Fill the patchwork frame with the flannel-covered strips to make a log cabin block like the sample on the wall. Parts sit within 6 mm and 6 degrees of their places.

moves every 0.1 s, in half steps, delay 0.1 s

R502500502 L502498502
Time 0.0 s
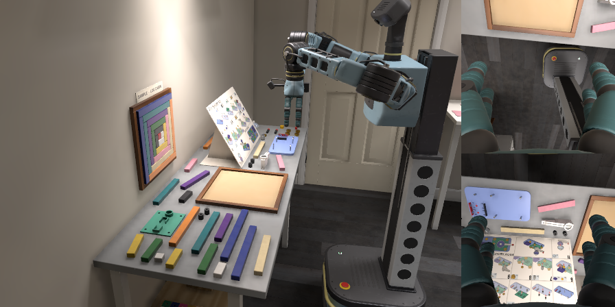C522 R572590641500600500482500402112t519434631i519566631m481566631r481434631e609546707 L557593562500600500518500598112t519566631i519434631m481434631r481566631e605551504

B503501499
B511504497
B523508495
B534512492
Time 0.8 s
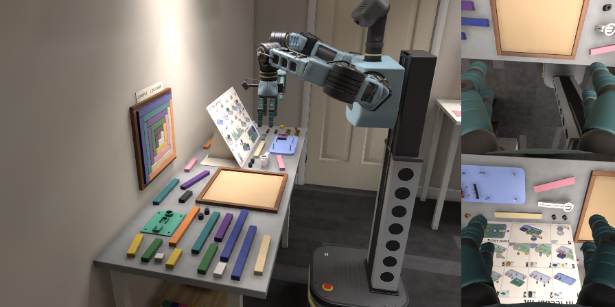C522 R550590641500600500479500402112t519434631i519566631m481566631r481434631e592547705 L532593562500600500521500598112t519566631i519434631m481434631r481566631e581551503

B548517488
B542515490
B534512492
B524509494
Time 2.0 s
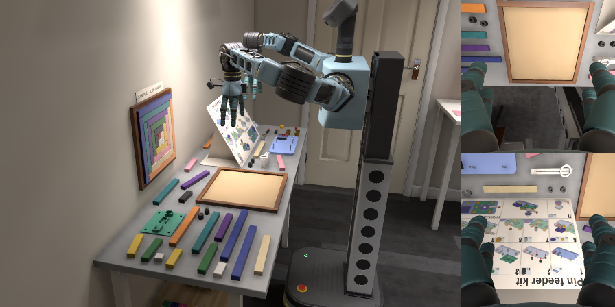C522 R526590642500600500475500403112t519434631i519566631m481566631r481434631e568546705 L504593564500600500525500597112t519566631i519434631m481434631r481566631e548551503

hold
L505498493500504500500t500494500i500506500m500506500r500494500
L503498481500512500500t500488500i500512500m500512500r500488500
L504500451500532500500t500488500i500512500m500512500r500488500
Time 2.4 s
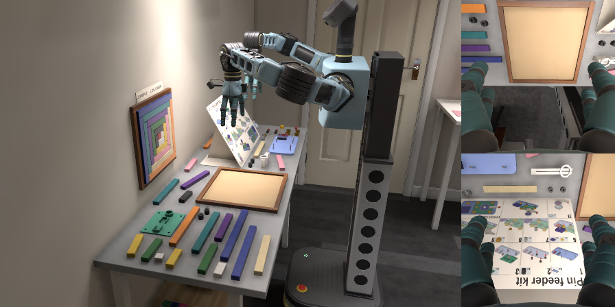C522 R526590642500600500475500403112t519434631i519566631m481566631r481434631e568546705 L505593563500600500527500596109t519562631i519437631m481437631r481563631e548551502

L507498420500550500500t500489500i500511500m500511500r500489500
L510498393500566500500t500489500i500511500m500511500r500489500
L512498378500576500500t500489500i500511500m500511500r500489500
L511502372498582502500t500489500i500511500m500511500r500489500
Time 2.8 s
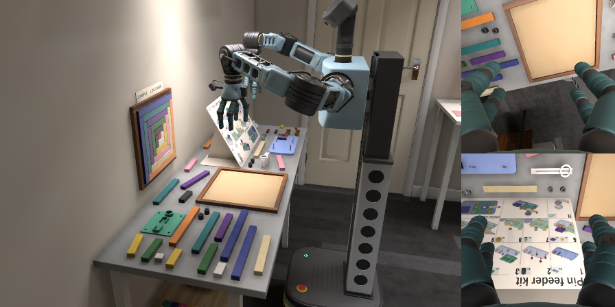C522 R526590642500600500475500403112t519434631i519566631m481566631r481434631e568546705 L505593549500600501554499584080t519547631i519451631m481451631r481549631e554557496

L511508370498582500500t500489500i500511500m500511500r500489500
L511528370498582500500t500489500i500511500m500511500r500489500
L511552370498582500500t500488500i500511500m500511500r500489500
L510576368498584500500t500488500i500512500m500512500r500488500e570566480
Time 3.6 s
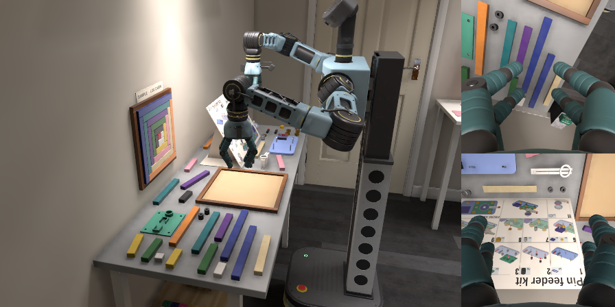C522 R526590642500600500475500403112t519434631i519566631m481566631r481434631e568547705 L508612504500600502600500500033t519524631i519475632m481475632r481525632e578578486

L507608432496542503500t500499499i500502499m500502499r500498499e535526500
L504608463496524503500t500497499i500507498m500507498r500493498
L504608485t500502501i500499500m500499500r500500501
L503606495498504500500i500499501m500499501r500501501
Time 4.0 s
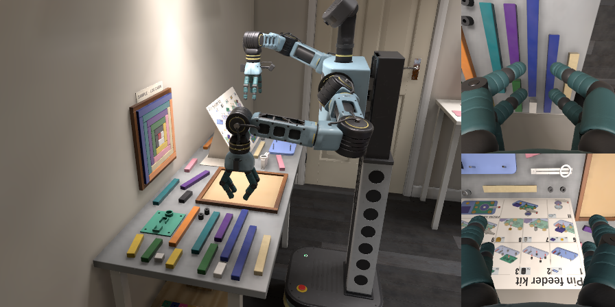C522 R526590642500600500475500403112t519434631i519566631m481566631r481434631e568547705 L509631492500600501597500476025t519521630i519480630m481480630r481520630e585583485

L502604500i500498501m500498501
L502592500
L502576502e488482498
L502548502e488480498
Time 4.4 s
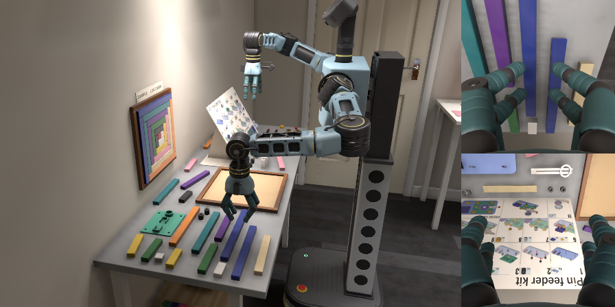C522 R526590642500600500475500403112t519434631i519566631m481566631r481434631e568547705 L509649492501600500597499475028t519522631i519478631m481478631r481522631e585582485

L504524501e494486499
Le494490499
L502500502
hold
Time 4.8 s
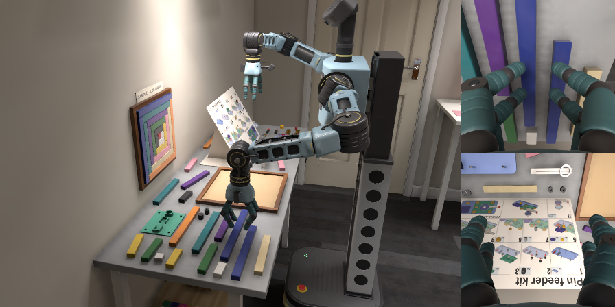C522 R526590642500600500475500403112t519434631i519566631m481566631r481434631e568546705 L509654492500600500597500475028t519522631i519478631m481478631r481522631e584580485

hold
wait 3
L505496503
hold
hold
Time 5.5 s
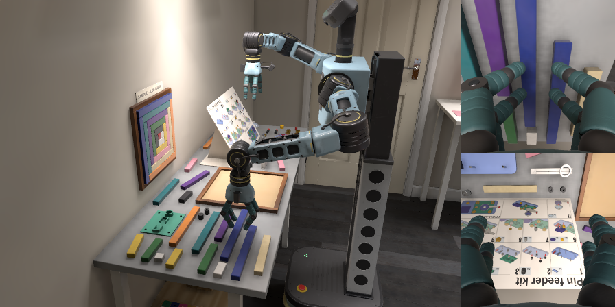C522 R526590642500600500475500403112t519434631i519566631m481566631r481434631e568547705 L509654492500600500597500475028t519522631i519478631m481478631r481522631e583579485

hold
L496498503
L490498504
L485504505
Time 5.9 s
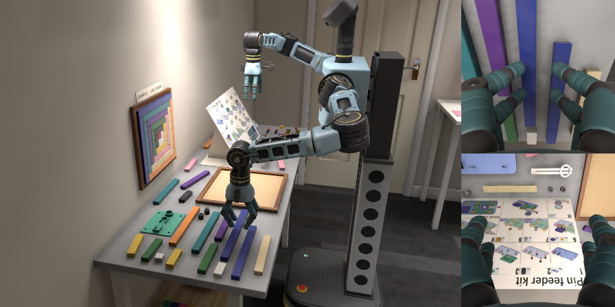C522 R526590642500600500475500403112t519434631i519566631m481566631r481434631e568547705 L509653492500600500597500475028t519522631i519478631m481478631r481522631e583579485

L485514507
L491526506e474484502
L498534502e476480502
L502534500
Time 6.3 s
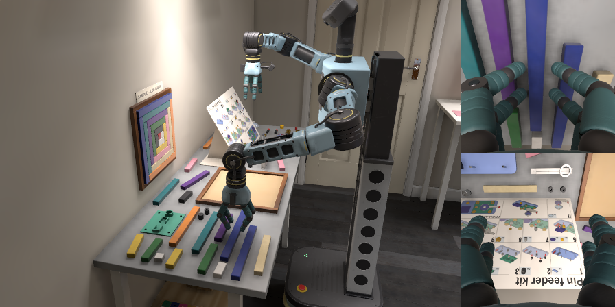C522 R526590642500600500475500403112t519434631i519566631m481566631r481434631e568547705 L506657493500600500597500475028t519522631i519478631m481478631r481522631e579578485

L502526502
L502514502
hold
L502500502
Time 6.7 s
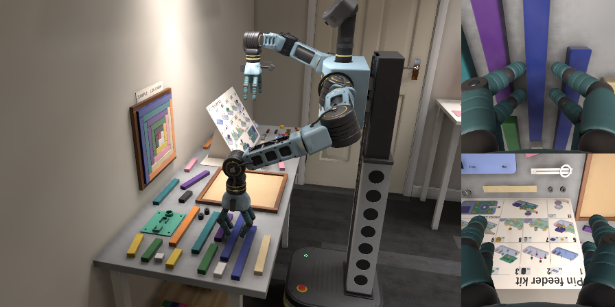C522 R526590642500600500475500403112t519434631i519566631m481566631r481434631e568546705 L506661493500600500597500475028t519522631i519478631m481478631r481522631e577576486

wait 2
L500500500
L498500500
L498500500500502502500
L498500500
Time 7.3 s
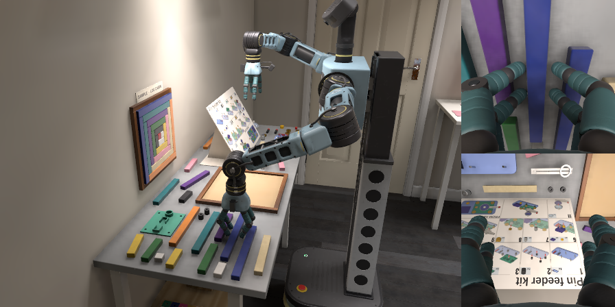C522 R526590642500600500475500403112t519434631i519566631m481566631r481434631e568546705 L506661493500600500597500475028t519522631i519478631m481478631r481522631e576576486

hold
hold
hold
Lt500495500i500505500m500505500r500494500
hold
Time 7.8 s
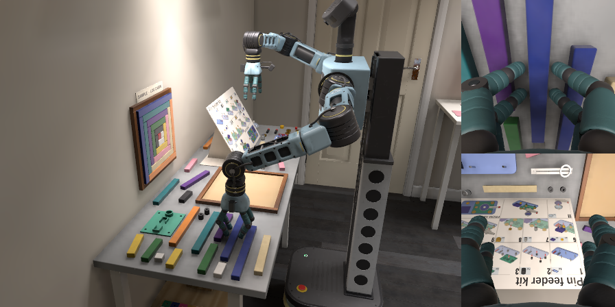C522 R526590642500600500475500403112t519434631i519566631m481566631r481434631e568546705 L506662493499600500597501474028t519522631i519478631m481478631r481522631e576576486

Lt500495500i500505500m500505500
Lt500499499i500502499m500502499r500498499
Lt500496498i500507497m500507497r500493497
Lm500507498
L502492502t500497499i500506498m500506498
L502480502
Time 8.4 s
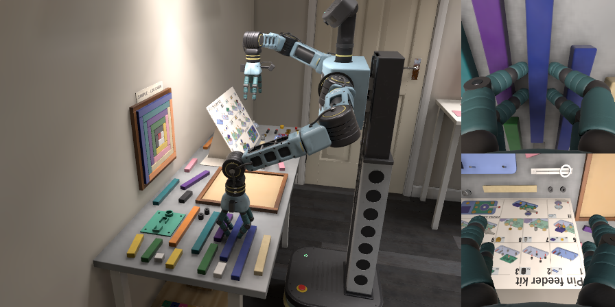C522 R526590642500600500475500403112t519434631i519566631m481566631r481434631e568546705 L506662493499600500597501474020t519518630i519482630m481482631r481518631e576576486

L503456504
L501426506
L498416523
L493428552500500502500
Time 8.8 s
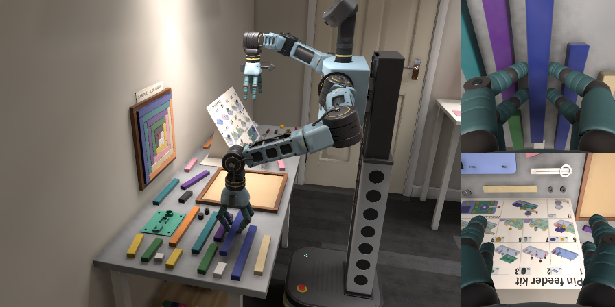C522 R526590642500600500475500403112t519434631i519566631m481566631r481434631e568546705 L506655493499600501597501474020t519518630i519482630m481482631r481518631e579576485

L484454588501500504500
L476476620501500504500
L471490641501500506500
L471496651503500506500
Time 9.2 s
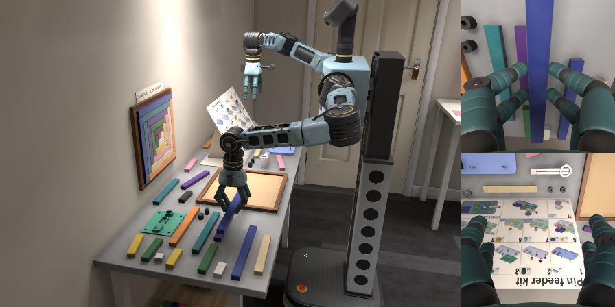C522 R526590642500600500475500403112t519434631i519566631m481566631r481434631e568546705 L503646506497600500597503474020t519518630i519482630m481482631r481518631e577575486

L471500655503500508500
L471500655503500508500
L471500655503500508500
L470498657505500507500e399478562
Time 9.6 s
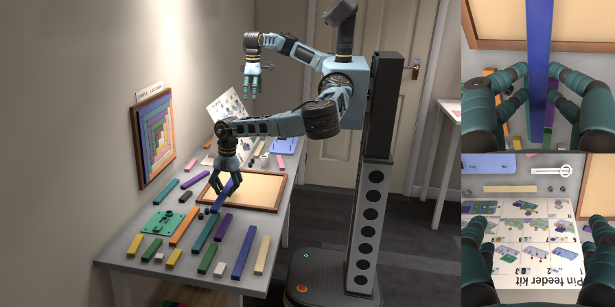C522 R526590642500600500475500403112t519434631i519566631m481566631r481434631e568546705 L497646532494600501596506474020t519518630i519482630m481482631r481518631e562572490

L469498655505500507500e399478572
L471498653503500508500e402480581
L474504636503502508500e416486581
L480514611503502508500
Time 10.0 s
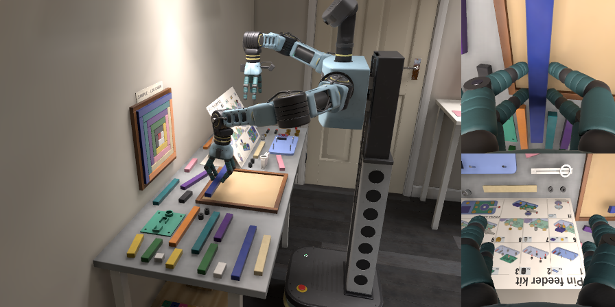C522 R526590642500600500475500403112t519434631i519566631m481566631r481434631e568546705 L491646558490599502596510475020t519518630i519482630m481482631r481518631e544568502

L486526573
L495540539
L498538514
L501526504
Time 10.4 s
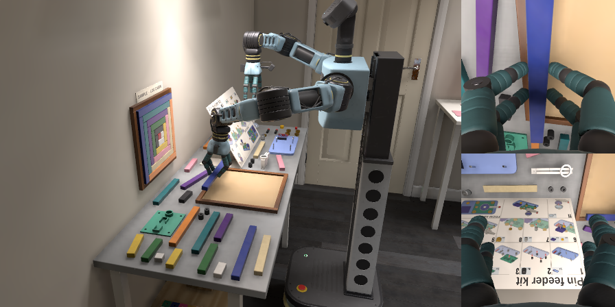C522 R526590642500600500475500403112t519434631i519566631m481566631r481434631e568547705 L488650574487599503596513474020t519518630i519482630m481482631r481518631e535568512

hold
L502502500
hold
hold
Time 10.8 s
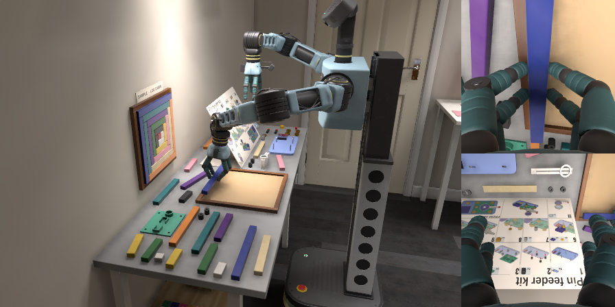C522 R526590642500600500475500403112t519434631i519566631m481566631r481434631e568547705 L487654574487599504596514474020t519518630i519482630m481482631r481518631e534570513

hold
L504506499500498500500
L504514501498498502500
L504518501496498503500
L502518502
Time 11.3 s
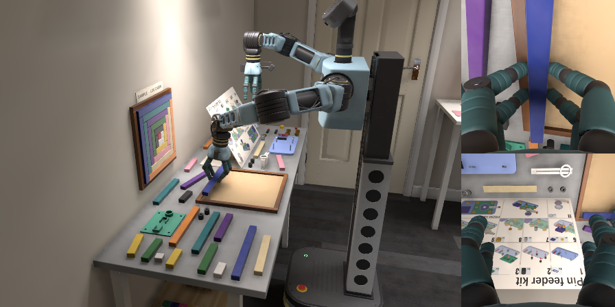C522 R526590642500600500475500403112t519434631i519566631m481566631r481434631e568547705 L488655574486599503596514475020t519518630i519482630m481482631r481518631e534570513

L501512506
L500506510
L499502508
L501504504502500500500
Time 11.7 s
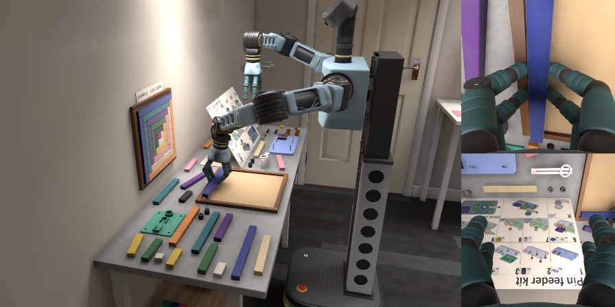C522 R526590642500600500475500403112t519434631i519566631m481566631r481434631e568547705 L487658575486599502596514475020t519518630i519482630m481482631r481518631e533571515

L502508502504500499500
L502508500
L502506500
hold
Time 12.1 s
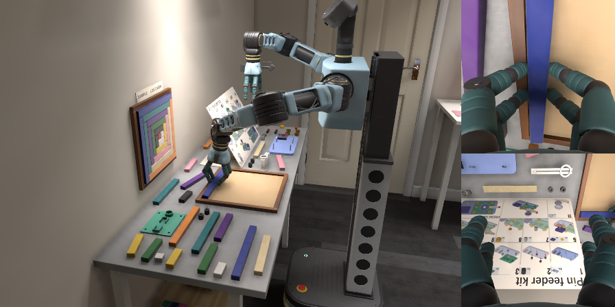C522 R526590642500600500475500403112t519434631i519566631m481566631r481434631e568547705 L487659575486599504596514475020t519518630i519482630m481482631r481518631e533572515

hold
hold
Lt500498500i500504499m500505499r500496499
Lt500499500i500501500m500502500r500499500
Lt500501500i500499500m500499500r500501500
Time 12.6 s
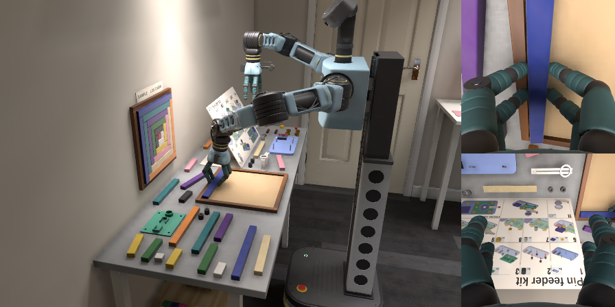C522 R526590642500600500475500403112t519434631i519566631m481566631r481434631e568547705 L487659575486599504596514475020t519518631i519482631m481482631r481518631e533572515

Lt500502500i500497500m500497500r500502500
Li500498500
hold
Lt500501500i500499500r500502500
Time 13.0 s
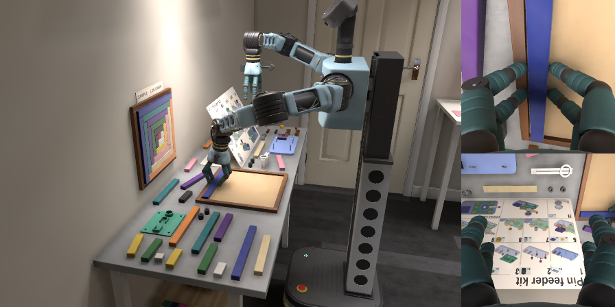C522 R526590642500600500475500403112t519434631i519566631m481566631r481434631e568547705 L487659575486599504596514475025t519520631i519479631m481479631r481520631e533572515

L498498502t500501500i500499500m500499500r500502500
L494498503t500501500r500502500
L492498503t500501500i500499500
L494498503
L498496502
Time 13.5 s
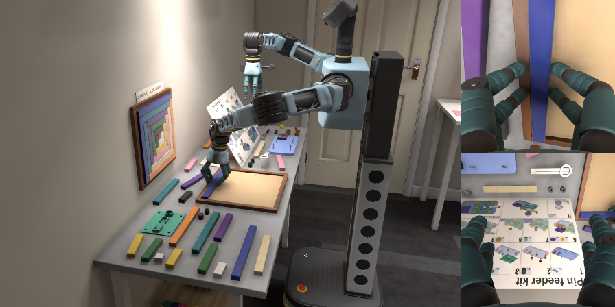C522 R526590642500600500475500403112t519434631i519566631m481566631r481434631e568547705 L486659575486599504596514475027t519522631i519478631m481478631r481522631e533572516

L502488502500500500500
L504464499
L503440493
L498434474
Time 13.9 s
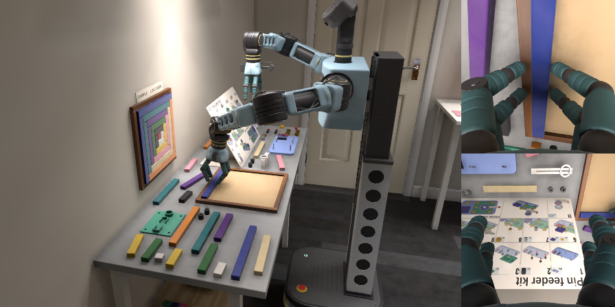C522 R526590642500600500475500403112t519434631i519566631m481566631r481434631e568547705 L486656575486599504596514475028t519522631i519478631m481478631r481522631e533571515

L490446451e525478467
L477470413e535488456
L468486382e542498450
L460496361e546506450
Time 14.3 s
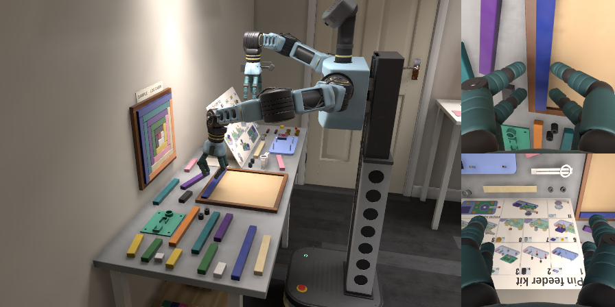C522 R526590642500600500475500403112t519434631i519566631m481566631r481434631e568547705 L483647565486599504596514475028t519522631i519478631m481478631r481522631e537568509

L459500353e543510456
L459498351e540510463
L460498350e532508472
L460498350498500502500e523506482
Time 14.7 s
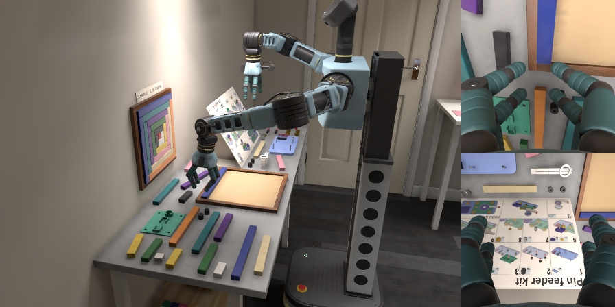C522 R526590642500600500475500403112t519434631i519566631m481566631r481434631e568546705 L476647539487599505596514475028t519522631i519478631m481478631r481522631e546569501

L459500353e511504492
L462502360
L467506376
L477524411
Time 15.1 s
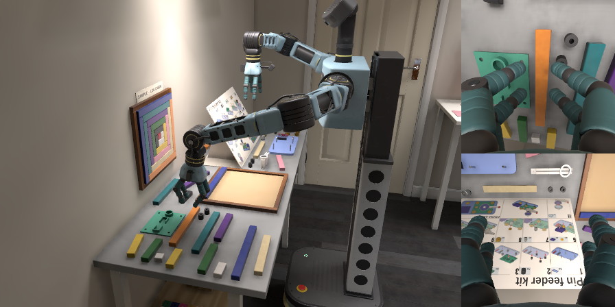C522 R526590642500600500475500403112t519434631i519566631m481566631r481434631e568546705 L469648514486599505596515475028t519522631i519478631m481478631r481522631e549570498

L485540448
L492544479
L499534494
L502518500
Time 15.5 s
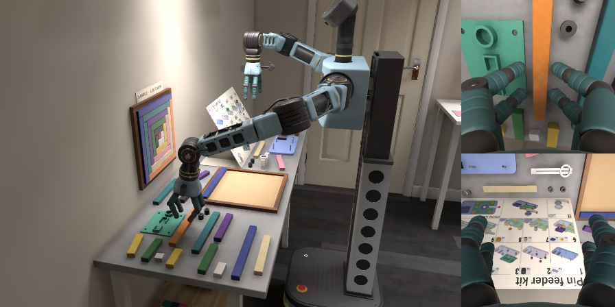C522 R526590642500600500475500403112t519434631i519566631m481566631r481434631e568546705 L466654504486599504596515475028t519522631i519478631m481478631r481522631e546573500

hold
L502500502
hold
R502500502
L502500502
L502508502
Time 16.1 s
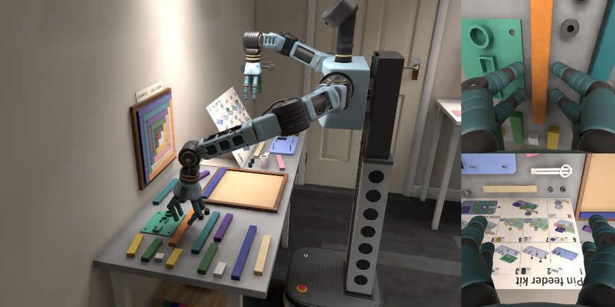C522 R526590642500600500475500403112t519434631i519566631m481566631r481434631e568546705 L466656504486599504596515475028t519522631i519478631m481478631r481522631e546574501

L502518502
L502526502
L504528501
L502520502
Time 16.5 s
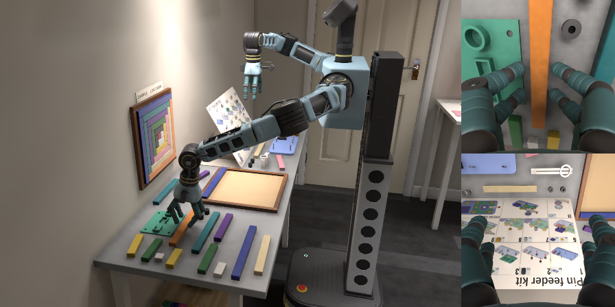C522 R526590642500600500475500403112t519434631i519566631m481566631r481434631e568546705 L466659504486599504596515475028t519522631i519478631m481478631r481522631e545575501

hold
hold
hold
Lt500496500i500504500m500505500r500495500
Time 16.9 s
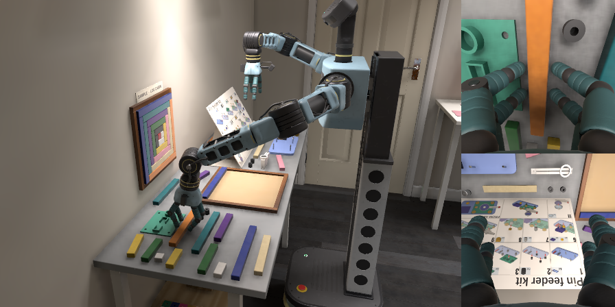C522 R526590642500600500475500403112t519434631i519566631m481566631r481434631e568546705 L466662504486599504596515475028t519522631i519478631m481478631r481522631e544576502

hold
Lt500496500i500504500m500505500r500495500
Li500505500m500501500r500499500
Lt500498499i500505498m500505498r500495498
Lt500496499i500506498m500507498r500493498
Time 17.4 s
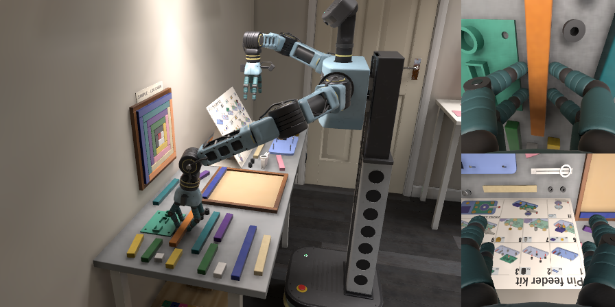C522 R526590642500600500475500403112t519434631i519566631m481566631r481434631e568546705 L466662504486599504596515475021t519519631i519481631m481481631r481519631e544576502

L504492501
L504480501
L505454503
L505424505500502500500
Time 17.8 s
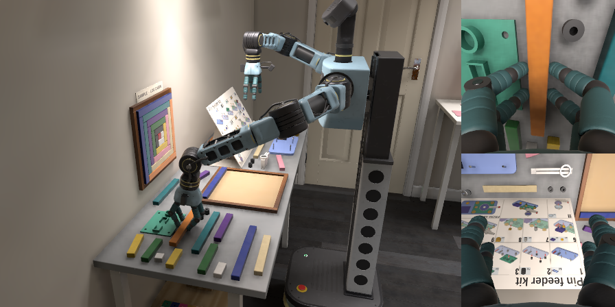C522 R526590642500600500475500403112t519434631i519566631m481566631r481434631e568546705 L466661504486599504596515475020t519518631i519482631m481482631r481518631e545576502

L514414520500510500500
L530428544500522500500
L549454575500538500500e532482474
L568478604500552500500
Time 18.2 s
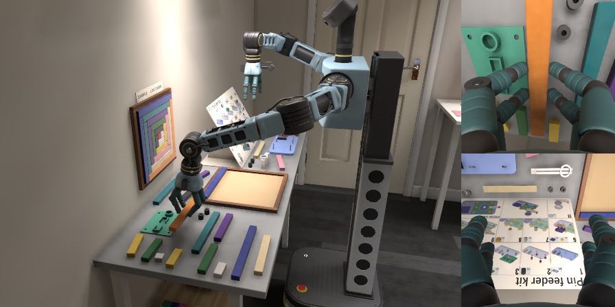C522 R526590642500600500475500403112t519434631i519566631m481566631r481434631e568546705 L468649507486599505594515470020t519518631i519482631m481482631r481518631e549572498

L580490622500560498500
L587498631500564498500
L587498633500566498500
L590500635502568498500
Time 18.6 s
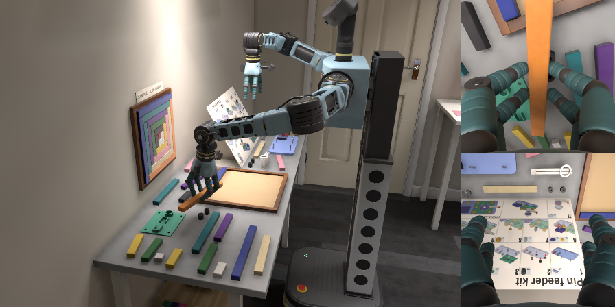C522 R526590642500600500475500403112t519434631i519566631m481566631r481434631e568546705 L480646526488599508580515441020t519518631i519482631m481482631r481518631e555571494

L590500635502568498500
Re502500498 L590500635502568498500e476494516
L588498635502568498500e464490524
L588498635502568498500e451488535
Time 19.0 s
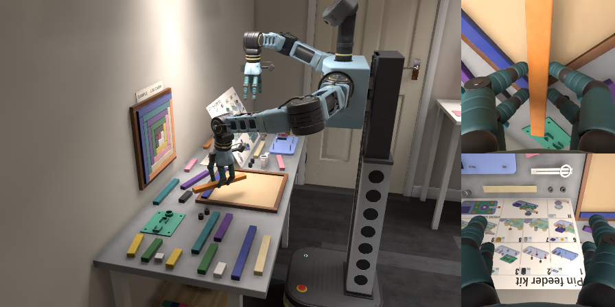C522 R526590642500600500475500403112t519434631i519566631m481566631r481434631e568546705 L495646550492599512550514415020t519518631i519482631m481482631r481518631e554571494

L590498635502568498500
L590500635502568498500
L589500633502566498500
L585500630500564498500
